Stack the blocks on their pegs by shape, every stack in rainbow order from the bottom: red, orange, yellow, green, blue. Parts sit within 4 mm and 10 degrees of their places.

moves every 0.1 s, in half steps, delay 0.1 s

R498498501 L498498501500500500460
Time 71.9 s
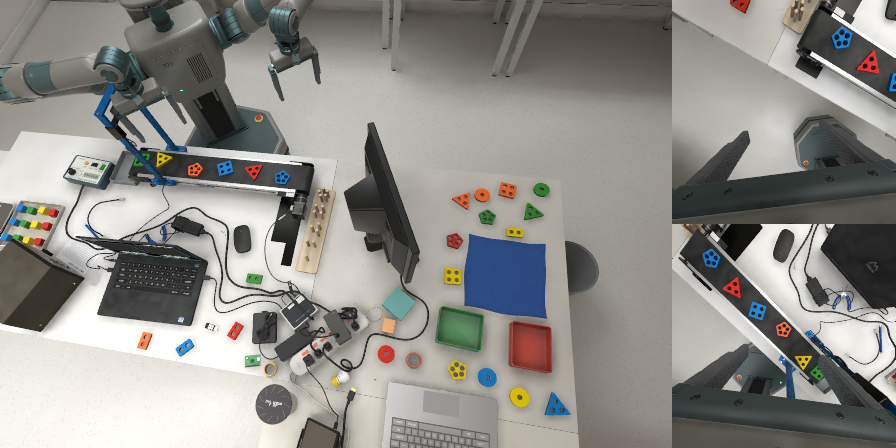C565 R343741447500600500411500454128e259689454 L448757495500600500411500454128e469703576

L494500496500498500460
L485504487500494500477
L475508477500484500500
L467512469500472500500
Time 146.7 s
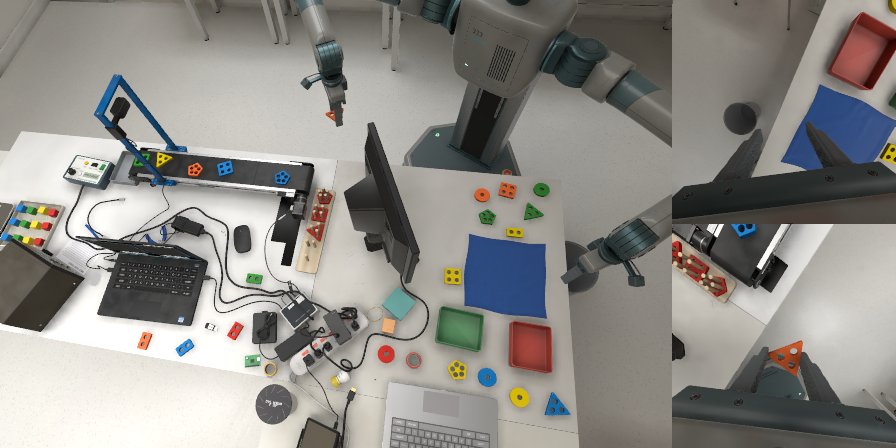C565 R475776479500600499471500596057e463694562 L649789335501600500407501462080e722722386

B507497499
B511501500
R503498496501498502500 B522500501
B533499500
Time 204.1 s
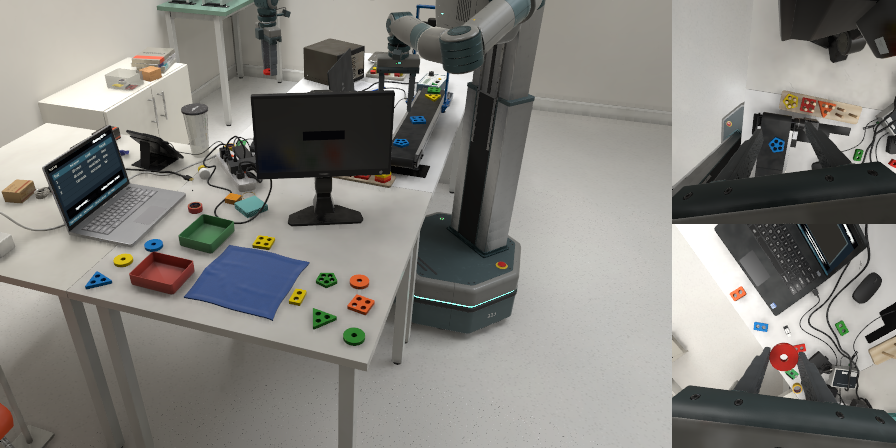C534 R438693791500600501552501415050e486593855 L547687693499600500400499499078e580616615

R564540384497494499500 L507478503
R565542386500494500500 L506490501
R564542384500492500500
R564540384500492500500e470518402
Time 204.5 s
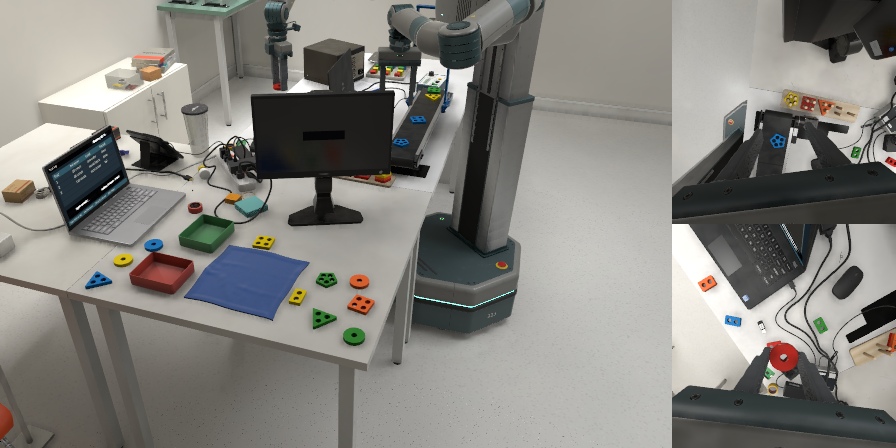C534 R449701771500600501555500417050e480595843 L548684694500600500400500498078e578613615

R564540384
R564540384498494501500
R565542386498494501500
R565540386498494501500
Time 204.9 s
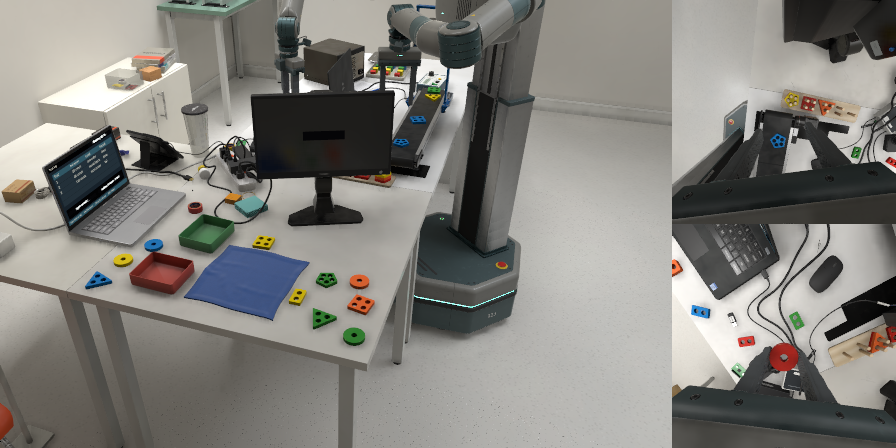C534 R460708751500600501559501419050e476599825 L548684694500600500400500498078e578613615

R564540387500494500500e493534386
R564542387500494500500e499534380
R562542385498494501500
R562544388498494501500
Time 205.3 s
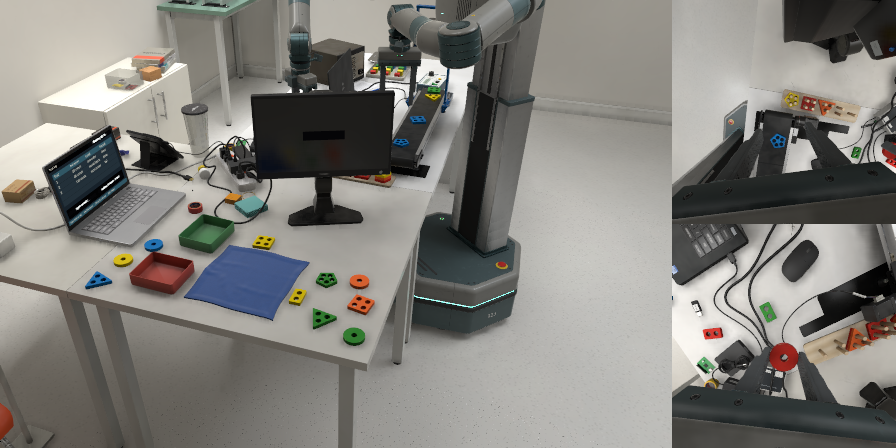C534 R471716731500600501562501421050e475605806 L548684694500600500400500498078e578613615

R559546395
R554550405
R542552426
R528554452
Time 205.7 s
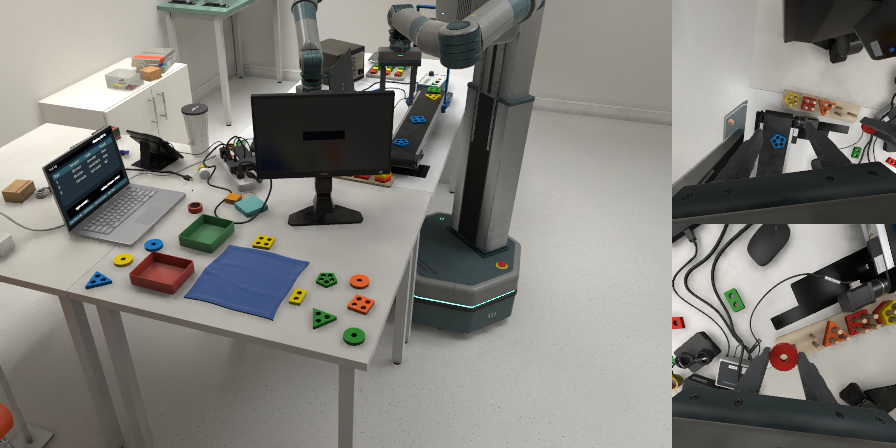C534 R481725713500600501563501423050e477612787 L548684694500600500400500498078e578613615

R515544475
R507532493
R503518501
R499506503500498500500
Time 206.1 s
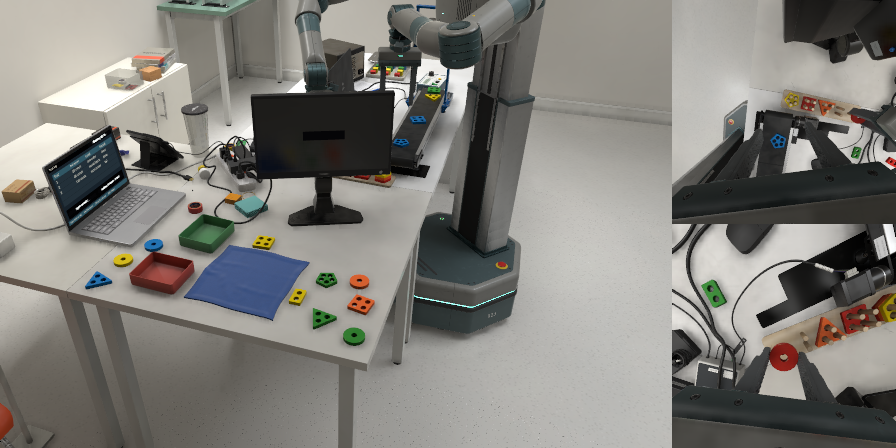C534 R483732708500600500563500423050e480619780 L548684694500600500400500499078e578613615

hold
hold
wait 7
R502500503
hold
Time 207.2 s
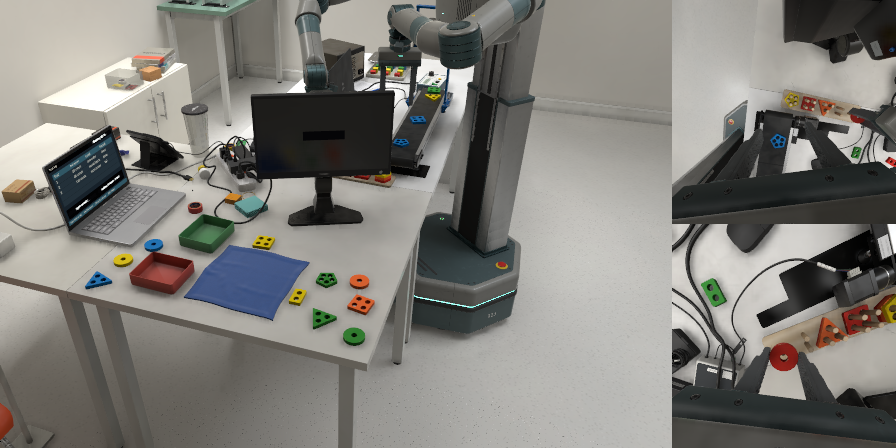C534 R483733708500600501564500423050e480620780 L548684694500600500400500498078e578613615

hold
R502498503497500499500
R502498506494500499500
R502502506
